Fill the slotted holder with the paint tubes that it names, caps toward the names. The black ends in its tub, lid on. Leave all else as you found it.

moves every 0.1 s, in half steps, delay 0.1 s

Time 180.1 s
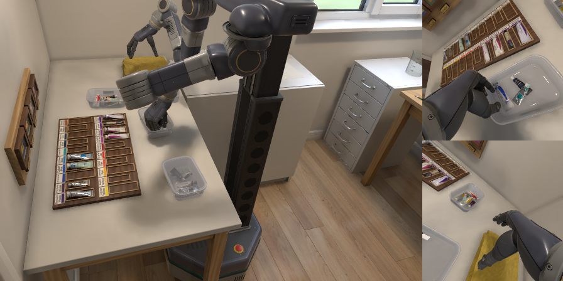C539 R438668597500600500405500469096t515488623i521606624m504606625r487607622l472604602e489666559 L467697500520597513582476552015t515474624i515432625m507456574r490460566l479461560e462618436

L491500516
L491500518
L491500518
L493498512
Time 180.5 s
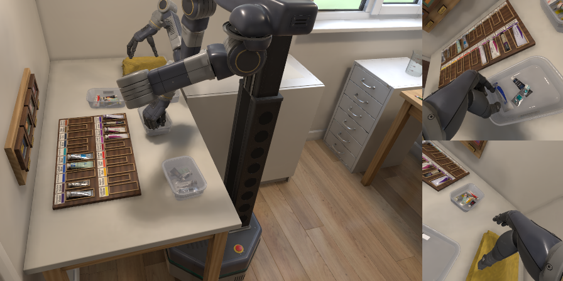C539 R438668597500600500405500469096t515488623i521606624m504606625r487607622l472604602e489666559 L464698504520597513582476552015t515474624i515432625m507456574r490460566l479461560e462619439

L499498503
Li501500500
hold
hold
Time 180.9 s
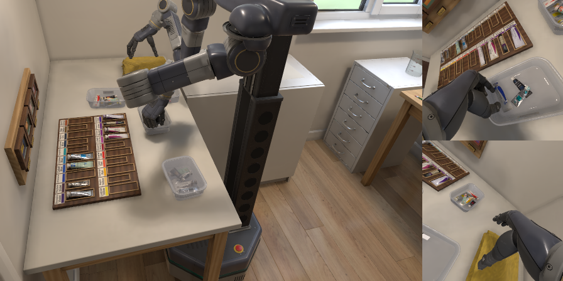C539 R438668597500600500405500469096t515488623i521606624m504606625r487607622l472604602e489666559 L464697505520597513582476552015t515474624i516432625m507456574r490460566l479461560e461619439

hold
L502488499i499500500
L502474499t500501500i499498500
L502450499500504500500e491472497
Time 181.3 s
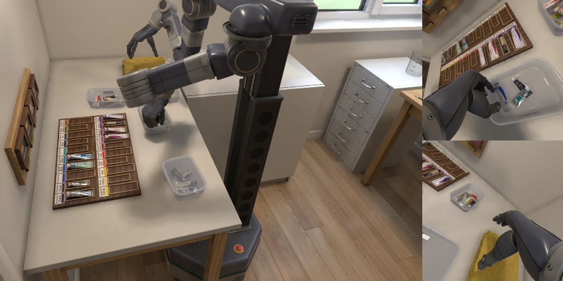C539 R438668597500600500405500469096t515488623i521606624m504606625r487607622l472604602e489666559 L464695505520597513582476551015t515474624i515432625m507456574r490460566l479461560e461618439

L502434499498510501500i500499500e487460495
L502446499498526504500t500501500e489458491
L500468500497544507500e492462488
L498486501497560507500e495464482
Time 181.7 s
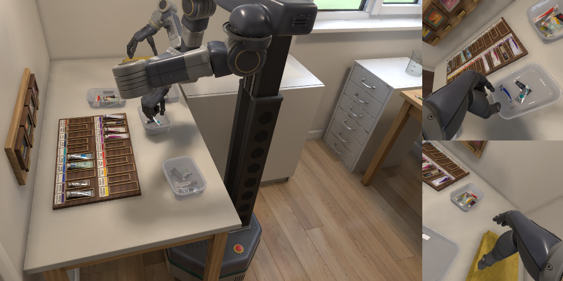C539 R438668597500600500405500469096t515488623i521606624m504606625r487607622l472604602e489666559 L464685505520598509589478539017t515475624i515431625m507456574r490460566l479461560e459612438

L498494501498568508500e497462478
L498498501500570510500
L498500501501572509500e502458467
L500500500503572508500
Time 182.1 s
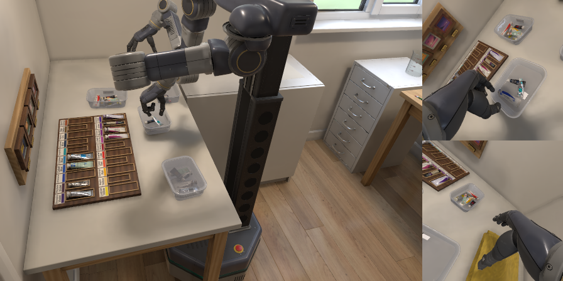C539 R438668597500600500405500469096t515488623i521606624m504606625r487607622l472604602e489667559 L463684505515599498598484490017t515476624i515431625m507456574r490460566l479461560e458604433

L499498498504570509500e509456463
L499498498504570509500
L499498498506572508500e513454462
L499500498507572507500
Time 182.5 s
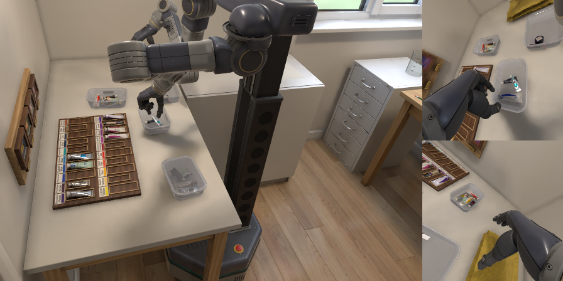C539 R438668597500600500405500469096t515488623i521606624m504606625r487607622l472604602e489666559 L462684505506600494575492435017t515476624i515431625m507456574r490460566l479461560e461591424

L497502499509570506500e509444482
L497508499508566504500
L499516498507556503500
L500516500506538501500
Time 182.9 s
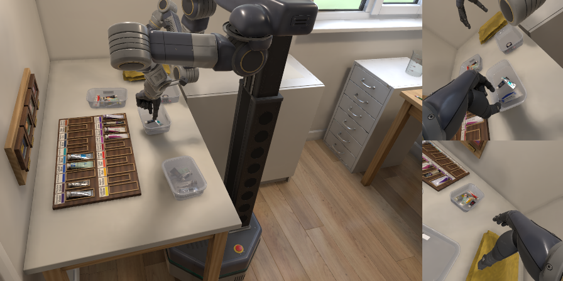C539 R438668597500600500405500469096t515488623i521606624m504606625r487607622l472604602e489666559 L460686504500600498536498407017t515476624i515431625m507456574r490460566l479461560e462582423

L502512499504520499500
L504506499503508501500
L503502498
hold
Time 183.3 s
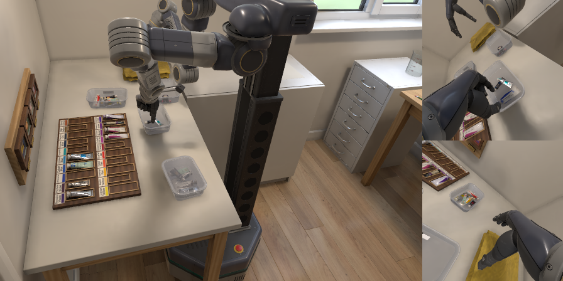C539 R438668597500600500405500469096t515488623i521606624m504606625r487607622l472604602e489666559 L460687504499600500527500404017t515476624i515431625m507456574r490460566l479461560e461582424

hold
hold
L501488502499494498500t500499500i500502500
L499478506499486498500t500495499i500506499m500500499r500500499l500499499
L497480514496470498500t500497500i500503500m500500501r500499500l500499500
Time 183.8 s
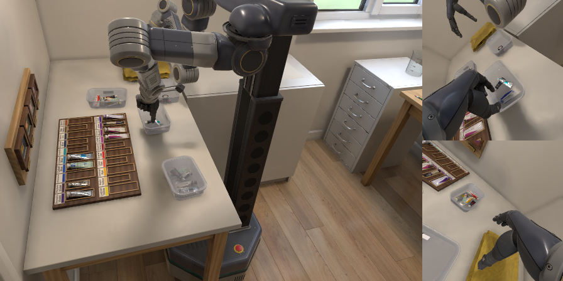C539 R438668597500600500405500469096t515488623i521606624m504606625r487607622l472604602e489666559 L460686505500600500530500405016t515475624i515432625m507456574r490460566l479461560e461580424

L496486519493452497500i500502500m500500501r500500499e492520510
L492494524492438496500t501495500i501506499m500500499r500500498l500500499e486536526
L490498528491430494500t500501500i500501500m499500500r500501500l500501500
L490498528491428494500t500496499i500505499m500500499r500500499l500500499
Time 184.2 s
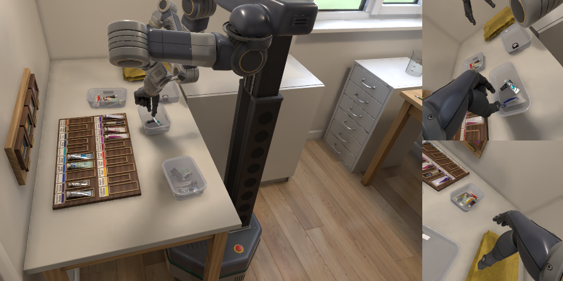C539 R439668597500600500405500469096t515488623i521606624m504606625r487607622l472604602e489666559 L458684509504600496564494423009t515470624i516437625m507456573r490460565l478460559e459587430

L491498526493430493500t499501501i499497501m500500501r500500501l501500501e485536556
L490500524494430492500t500500501e487526562
L488500525496430491500e491528562
L490500524498428489500i500499500e495530557
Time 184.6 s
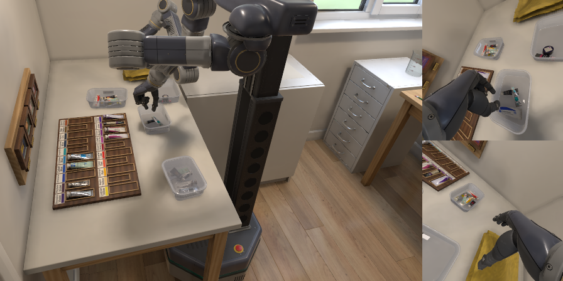C539 R438668597500600500405500469096t515488623i521606624m504606625r487607622l472604602e489667559 L456684515514599496593485467010t515471625i515436626m506456574r490460566l479461560e456594442

L490500524498430489500e498532554
L490510521499436491500e501534548
L492518517500444493500e504536541
L496516512501462494500e504524527
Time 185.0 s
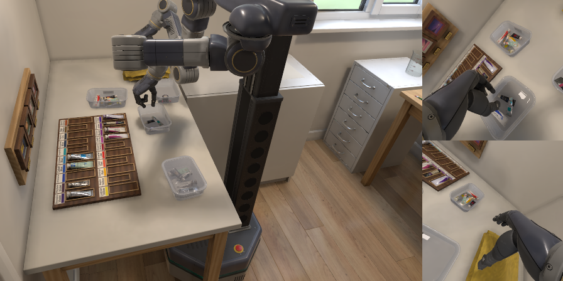C539 R438668597500600500405500469096t515488623i521606624m504606625r487607622l472604602e489666559 L454685520522598503597478512010t515471625i515435625m506456574r490460566l479461560e456600450

L499512506501480497500
L500508500500492500500
hold
hold
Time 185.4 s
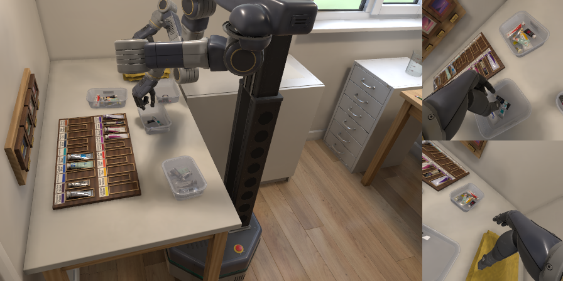C539 R438668597500600500405500469096t515488623i521606624m504606625r487607622l472604602e489666559 L453688522523597507592476531010t515471625i515435625m506456574r490460566l479461560e457603454

hold
hold
L500488500500506500500i500501500
L498478504500512500500
L493478507498528501500
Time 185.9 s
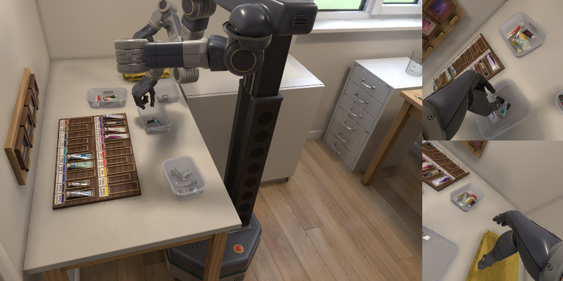C539 R438668597500600500405500469096t515488623i521606624m504606625r487607622l472604602e489666559 L452685523523597506593476526010t515471625i515436626m506456574r490460566l479461560e456602454

L489484512496546501500e497476495
L487492513494560502500e498476497
L487496516495566503500e498482494
L489498512496568505500e498482487
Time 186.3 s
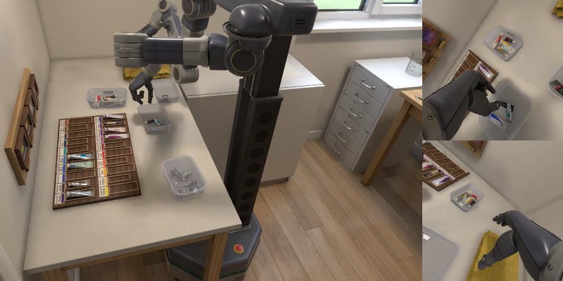C539 R438668597500600500405500469096t515488623i521606624m504606625r487607622l472604602e489666559 L450683525523597495597477493010t515471625i515436626m506456574r490460566l479461560e456598453

L493500512498570504500e499484484
L497498509498570504500
L500498507496568505500
L504500507497570507500e500490486
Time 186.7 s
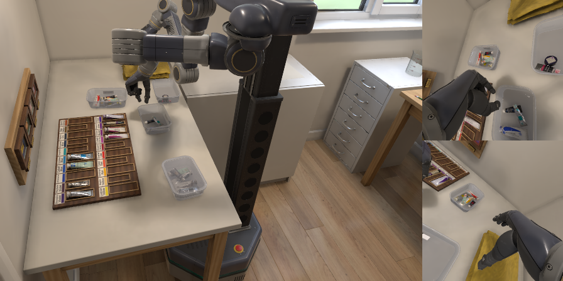C539 R438668597500600500405500469096t515488623i521606624m504606625r487607622l472604602e489666559 L447683527514597482581479446010t515471625i515436626m506456574r490460566l479461560e456595450

L507500503499570506500e500486486
L510498500499568506500
L512498499500570507500e500488483
Re498500501 L515500497502570506500e500488483
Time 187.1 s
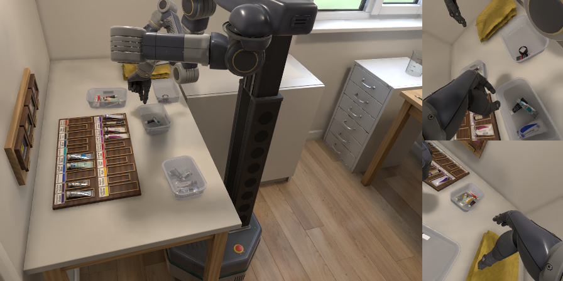C539 R438668597500600500405500469096t515488623i521606624m504606625r487607622l472604602e489666559 L448683528498597477544480412010t515471625i515436626m506456574r490460566l479461560e456592447

L518500495502568506500e502494482
Re498504501 L522500493502570506500e502504477
L522496490502570506500e503516472
L527500489503570505500e504530471
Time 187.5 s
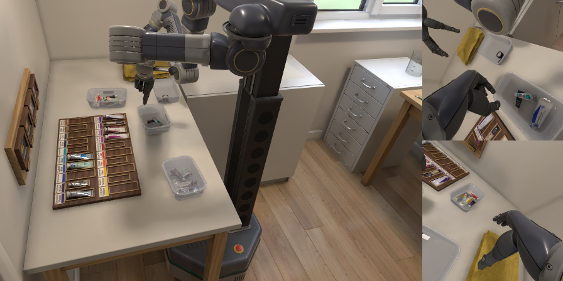C539 R438668597500600500405500469096t515488623i521606624m504606625r487607622l472604602e489666559 L452683527482597485488483402010t515471625i515436626m506456574r490460566l479461560e456592441

L528502488505570504500e506542467
L527510487505564504500e508550473
L525518488505554504500e508548483
L519516492502538503500e506534491
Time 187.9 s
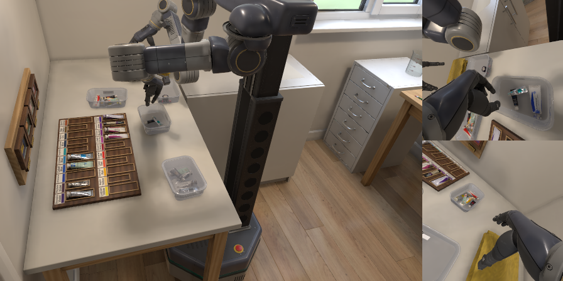C539 R438668597500600500405500469096t515488623i521606624m504606625r487607622l472604602e489666559 L456685526475597497449485415010t515471625i515436626m506456574r490460566l479461560e457599436

L511512495501520502500e503520498
L505506497500508500500
hold
hold
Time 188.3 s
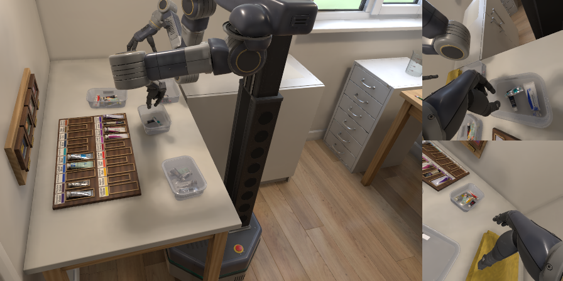C539 R438668597500600500405500469096t515488623i521606624m504606625r487607622l472604602e489666559 L458687525475597501438485423010t515471625i515436626m506456574r490460566l479461560e458604435

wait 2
L503502498501502502500
L506506494
L506516494500502500500
L503528498
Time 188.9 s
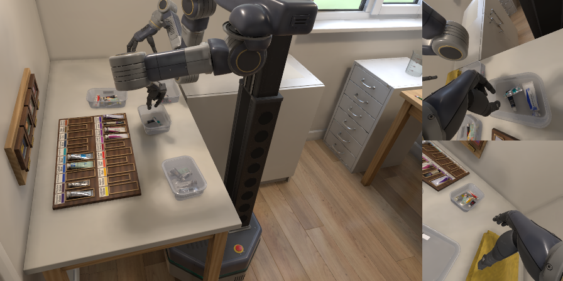C539 R438668597500600500405500469096t515488623i521606624m504606625r487607622l472604602e489666559 L458689524474597502437485424010t515471625i515436626m506456574r490460566l479461560e458605435

L503538501
L502544499e502524511
L502540499
L502532499
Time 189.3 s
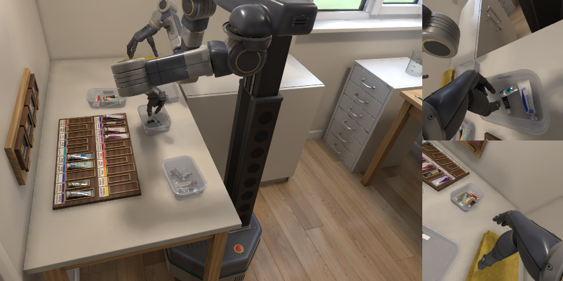C539 R438668597500600500405500469096t515488623i521606624m504606625r487607622l472604602e489666559 L458697524475597502437485424010t515471625i515436626m506456574r490460566l479461560e459609436

L502520499
L503510498
hold
L503502498
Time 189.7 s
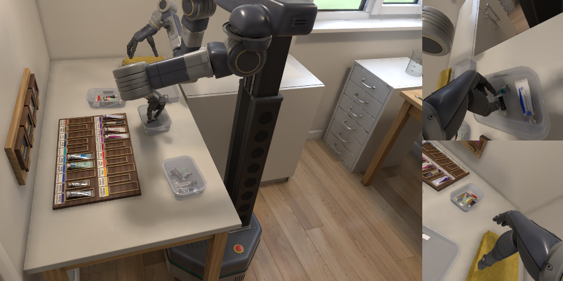C539 R438668597500600500405500469096t515488623i521606624m504606625r487607622l472604602e489667559 L458701524474597502437485424010t514471625i515436626m506456574r490460566l479461560e460613437

Lt501495500i500504500
Lt500494500i500505500
Lt500494500i500506500
Lt500494500i501506500
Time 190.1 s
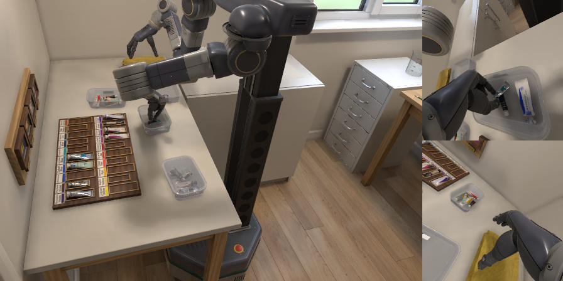C539 R438668597500600500405500469096t515488623i521606624m504606625r487607622l472604602e489667559 L458701524475597502437485424004t515466625i515440626m506456574r490460566l479461560e460613437

Lt500498500i500502500
Lt501495498i501505498m500500499l500500499
Lt501491496i501509496m500500497r500500497l500500497
Lt502489496i502510496
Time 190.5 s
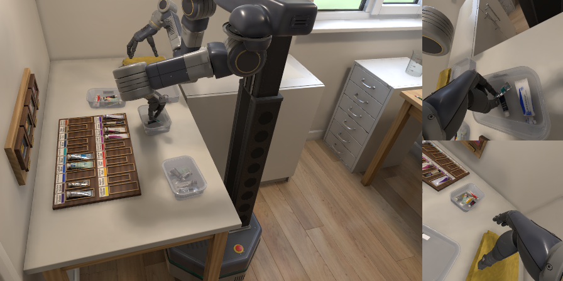C539 R438668597500600500405500469096t515488623i521606624m504606625r487607622l472604602e489667559 L458701524475597502437485424001t515465625i516442626m506456574r490460566l479461559e460613437

Lt501489497i501510497m500500497r500500497
Lt501489497m500500497r500500497l501500498
Li502510497m500500497l501499498
Li502511496m500500497r500500497l501499498
